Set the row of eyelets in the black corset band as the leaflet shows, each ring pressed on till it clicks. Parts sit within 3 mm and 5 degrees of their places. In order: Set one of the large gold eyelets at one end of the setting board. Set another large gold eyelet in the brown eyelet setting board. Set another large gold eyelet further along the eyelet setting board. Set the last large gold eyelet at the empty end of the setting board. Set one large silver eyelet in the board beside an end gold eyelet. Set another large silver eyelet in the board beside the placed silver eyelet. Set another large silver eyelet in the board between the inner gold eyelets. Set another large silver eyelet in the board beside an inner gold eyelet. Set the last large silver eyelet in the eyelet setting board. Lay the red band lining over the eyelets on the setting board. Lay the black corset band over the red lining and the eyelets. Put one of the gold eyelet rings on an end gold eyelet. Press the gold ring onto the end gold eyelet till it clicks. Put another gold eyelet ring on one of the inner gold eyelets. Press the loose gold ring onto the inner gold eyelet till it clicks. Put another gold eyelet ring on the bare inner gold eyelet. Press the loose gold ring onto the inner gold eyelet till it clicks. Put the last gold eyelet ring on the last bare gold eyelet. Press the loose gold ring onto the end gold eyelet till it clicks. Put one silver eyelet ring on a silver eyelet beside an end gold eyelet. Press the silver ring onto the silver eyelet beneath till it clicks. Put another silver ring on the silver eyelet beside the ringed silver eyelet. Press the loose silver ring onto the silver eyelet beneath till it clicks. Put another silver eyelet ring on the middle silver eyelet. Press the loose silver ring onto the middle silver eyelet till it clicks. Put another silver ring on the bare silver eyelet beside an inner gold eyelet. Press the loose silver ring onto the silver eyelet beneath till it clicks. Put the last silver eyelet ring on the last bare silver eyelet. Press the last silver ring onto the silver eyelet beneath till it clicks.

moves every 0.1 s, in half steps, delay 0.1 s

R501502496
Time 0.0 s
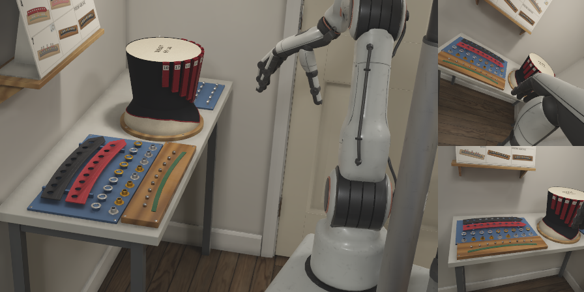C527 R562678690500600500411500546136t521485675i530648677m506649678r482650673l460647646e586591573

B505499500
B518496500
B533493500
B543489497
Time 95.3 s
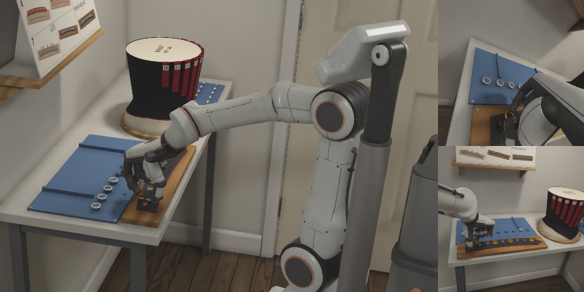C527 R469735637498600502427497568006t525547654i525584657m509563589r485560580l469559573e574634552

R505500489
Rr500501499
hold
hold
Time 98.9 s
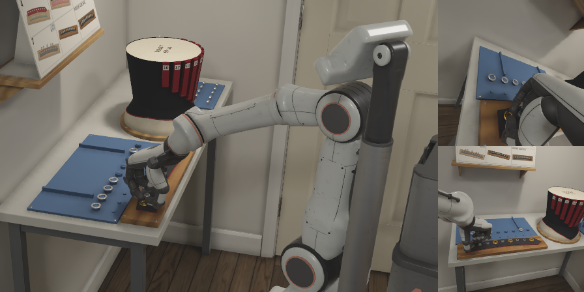C527 R470737635498600501427498568000t524550651i526580653m509562599r486558587l470557580e574633552

R506514492i499502503
R506492492t501497504i499505504m500500503r500499503l501499502
R500482493t500493503i498509503m500499505r500500503l500500502
R492478494t500492501i499509502m500499505r500500503l500500502
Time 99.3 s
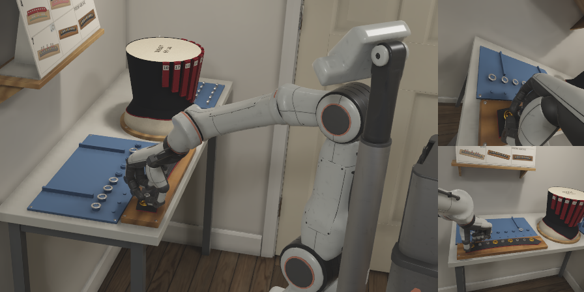C527 R470736634499600500427499568002t525549654i526583656m509561600r486558588l470556580e575634551

R469482492m500500503r500500503l500500502
R446490491t500498500m500501502l500500502
R424496488m500501502r500500503l500500502
R415500487r500499502l501499502
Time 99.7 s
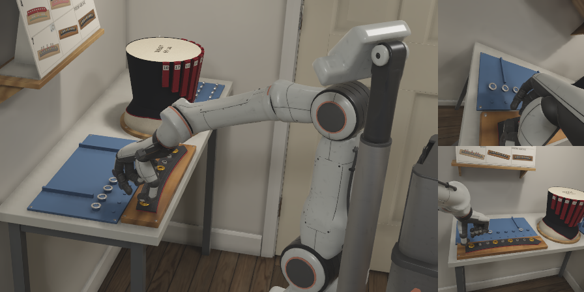C527 R462733634500600500427499568012t524543654i525590657m509561604r486558592l469557583e573633554

R411504486l501499501
R417506488l501499501
R436512488
R458514491
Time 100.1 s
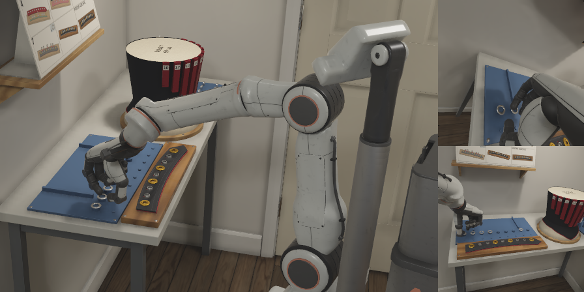C527 R443733632501600500427500568012t524543655i525590657m509561605r486557594l470555585e560634561

R478508493
hold
hold
R502502497
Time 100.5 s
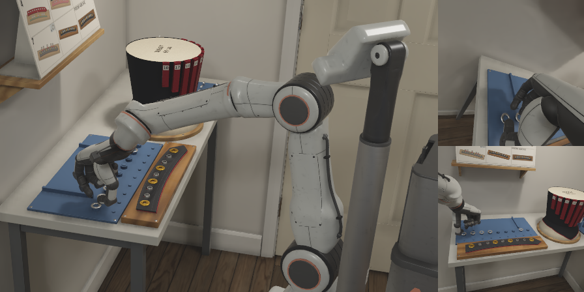C527 R439735632500600500427500568012t524543655i525590657m509561605r486557594l470555585e555635563

hold
hold
R501514496
R501524496
R502526494
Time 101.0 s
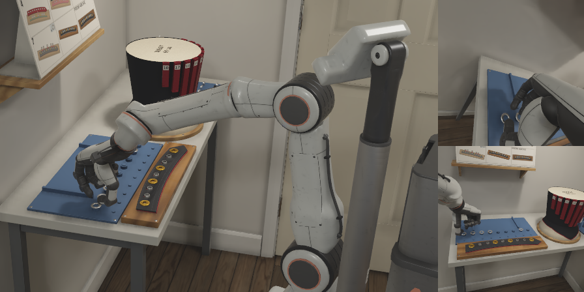C527 R439736632499600500427499568012t524543655i525590657m509561605r486557594l470555585e555635564

R501518496t500503500i500497500
R501510496t500505500i500495500
R501506496i500495500
Rt500503500i500495500
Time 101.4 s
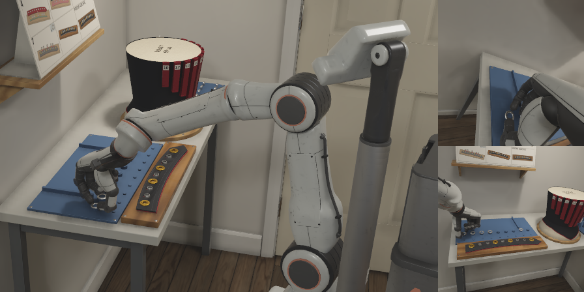C527 R439740632499600500427499568008t524545655i525588657m509561605r486557594l470555585e554635564

Rt500498500i500499500
Rt501500499i501498498m500500499l500500499
Rt501502499i501497498m500500496r500501496l500501497
Rm500499495r500500496l501500496
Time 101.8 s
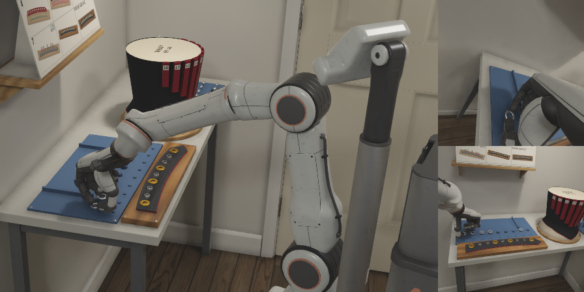C527 R439740631499600500427499568006t524546654i526585656m509561605r486557593l470555584e554635564

Rt500504499i500497499m500500495r500500496l501501496
R502494497m500500496r499500496l500501497
R504482498m500501496l500501497
R517476504i500496499m500501497r500501497l500501497
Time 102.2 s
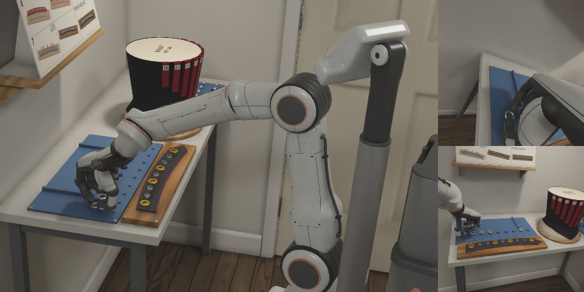C527 R439738632499600500427499568005t524547654i525585656m509562598r486557587l470557579e555635564

R542480513t501504499i501495499m500501497r500501497l500501497
R567490523t501505498m500501496r500501497l500501497
R582496528t500507498i501494498m500500496r500501497l500501497
R587500532m500501496r500501497l500501497
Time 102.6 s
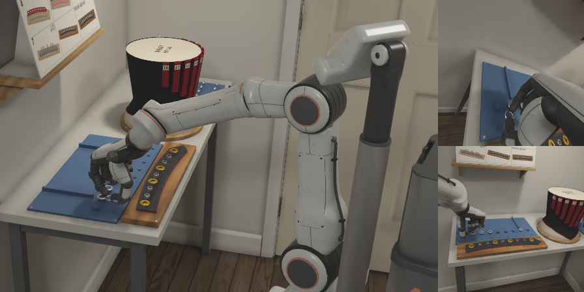C527 R450735636499600500427499568006t525547655i526584657m509563593r486558584l469558575e561634561

R590502534
R579502529i501493497m500501498r499502498
R557502519
R532502509
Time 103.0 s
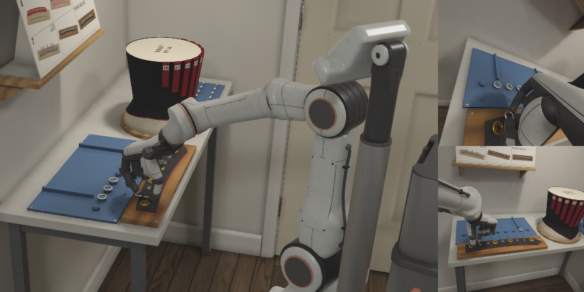C527 R468735643498600500427498568006t524547655i525584657m509564590r486560581l469559573e570633556

R513500502
R502500497
hold
Rm500500499r500501499
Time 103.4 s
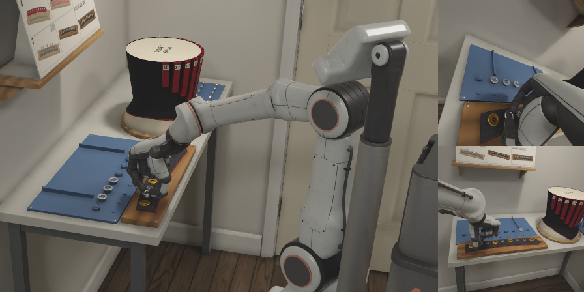C527 R471735644499600501427499568006t524547655i525584657m509564590r485560580l469559573e571633554

R501504496
R499508497
R498510496
R498508496
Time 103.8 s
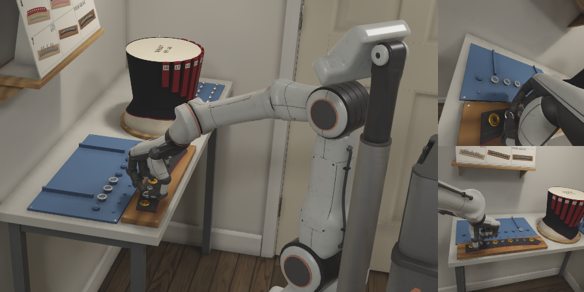C527 R471736644499600501427499568006t524547655i525584657m509564589r486561580l469559573e571633555

R501506496
hold
hold
hold
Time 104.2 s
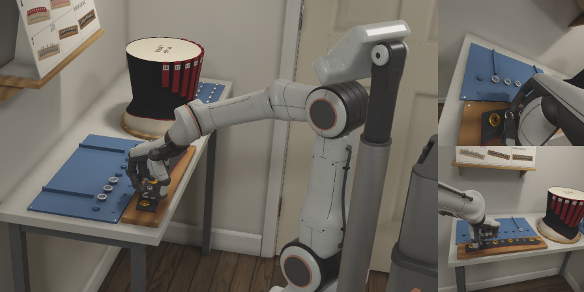C527 R470737644499600501427499568006t524547655i525584657m509564589r486561580l469559573e570633555

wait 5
Rt501503499i501497499
R501502496t500501500i500499500
Rt500499500i500501500
Rt500498500i500502500
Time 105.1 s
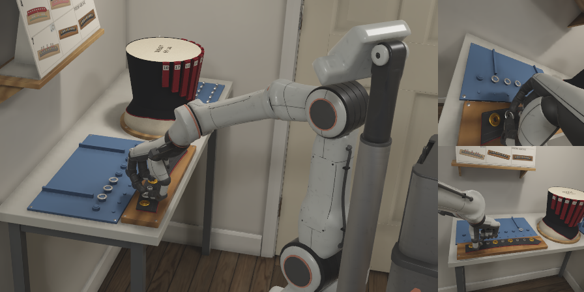C527 R470737644499600501427499568006t524547655i525584657m509564589r486561580l469559573e570633555

Rt500497500i500503500
Rt500497500i499503500
Rt500499500i499503500
hold
R499496497i499502501
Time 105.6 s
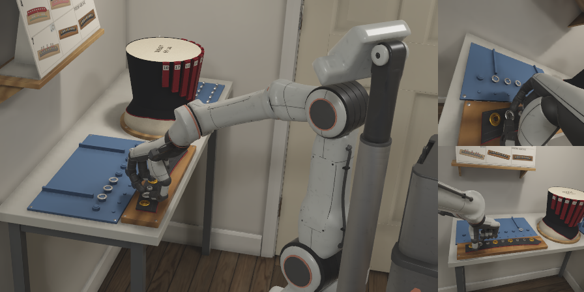C527 R470737644499600501427499568011t524544655i525587657m509564589r486561580l469559573e570633555

R499490497
R502488497t500507500i501495500m499498517r500496514l501497512
R503492495t500506499i501494499
R502498497t500505499l501498509
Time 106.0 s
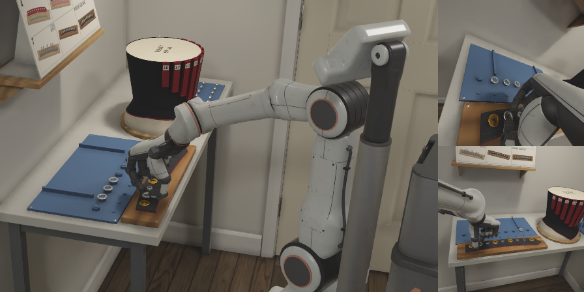C527 R471735644499600501427499568008t524545655i525587657m509562593r486559584l469557576e571633555

Rt500499499m500501503r500500502
R501504496t500500499i500498499m500500497r500501497l501500498
R501506496t500501501i500499500m500500501r500500501l501500500
R501514496t500501500i500498499m500500499r500500499l500500499
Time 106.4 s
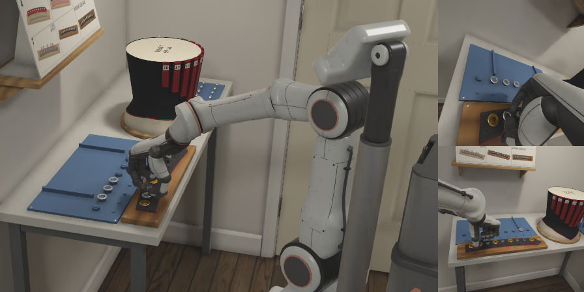C527 R471735644499600501427499568002t524549654i526583657m509562604r486557593l470555584e571633554

R501522496t500501500i500500501m500500502r500500502l500500501
R501530496i500499500m500501500r500500499
R502540494t501501501i500499501m500500497r500500497l501501498
R504542493m500500496r500500496l501500496
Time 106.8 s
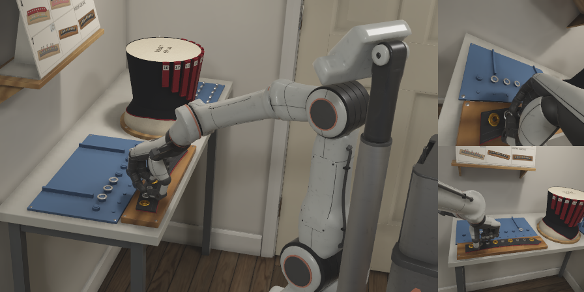C527 R470737644499600501427498568000t524550653i526581654m509562605r486557593l470555584e570633555

Rm500500495r500500496l501500496
Rm500500496r500501497l500501497
hold
hold
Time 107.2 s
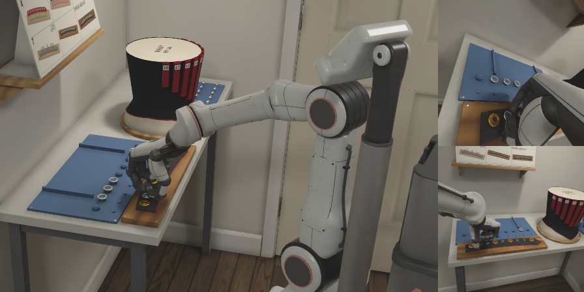C527 R470737644498600501427498568000t524551651i527580653m509562599r486557588l470556580e570633555

R504514491t500500503i499502503
R504492491t500497503i498506503m500500503r500500502l500499502
R502482494t500493503i498509503m500501505r500498504l501498504
R494478494500504500500t500492501i498509502m500502505r500499506l501498504
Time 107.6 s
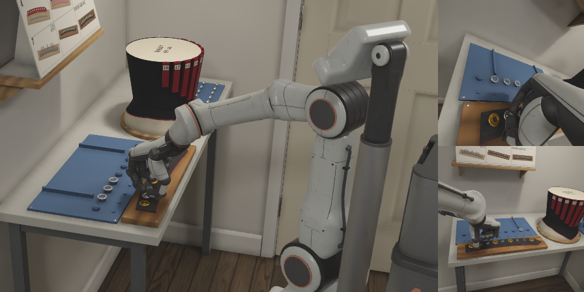C527 R471737644499600500427499568000t524551653i526581655m509562599r486558588l470557579e570634555

R473482494500512500500m500500503r500500503l500500503
R448490494501518498500i500502500m500500502r500501502
R428496493501524498500m500499502
R419500492500526500500
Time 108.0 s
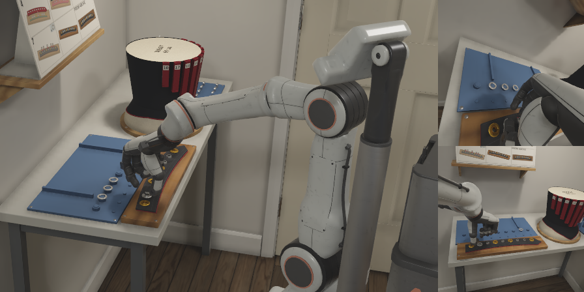C527 R465733644500600500432500574012t524543654i525590657m509562604r486557593l470555584e568633557

R419502492502526501500
R421506493502526501500
R438512492502522501500
R461514493502514501500
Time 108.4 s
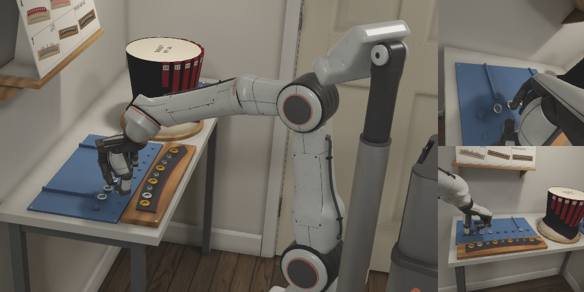C527 R447733643500600500448500586012t524543654i525590657m509562605r486557594l469556584e555635564

R482510495502508501500
hold
hold
hold
